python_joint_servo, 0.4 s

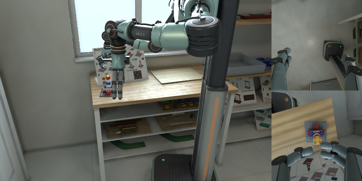R joints 24 -2 82 -1 -103 -6, 556 -225 184, 5 1 -100, 99 10 5, 16, tips 0 -17 129, 12 16 131, -12 16 130. L joints -8 79 126 77 -90 125, 370 396 335, 0 0 -100, 0 -100 0, 126, tips 0 75 145, 12 -74 147, -12 -74 147. Torso joints 853. Base. Camera 228 1218 717, 9 -90 -43, -100 -9 -1
right.servo_j([0.423, -0.027, 1.425, -0.019, -1.797, -0.098])
right.gripper.move(0.016)
right.move_thumb(0.000, -0.017, 0.129)
right.move_index(0.012, 0.016, 0.131)
right.move_middle(-0.012, 0.016, 0.130)
left.servo_j([-0.140, 1.387, 2.197, 1.340, -1.564, 2.185])
left.gripper.move(0.126)
left.move_thumb(0.000, 0.075, 0.145)
left.move_index(0.012, -0.074, 0.147)
left.move_middle(-0.012, -0.074, 0.147)
torso.move(0.853)
base.move(0.000, 0.000, 0.000)

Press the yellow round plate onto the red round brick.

right.servo_j([0.118, -0.038, 1.920, -0.029, -1.707, -0.114])
right.gripper.move(0.077)
right.move_thumb(0.000, -0.050, 0.146)
right.move_index(0.012, 0.044, 0.146)
right.move_middle(-0.012, 0.044, 0.146)
left.servo_j([-0.138, 1.383, 2.197, 1.339, -1.567, 2.184])
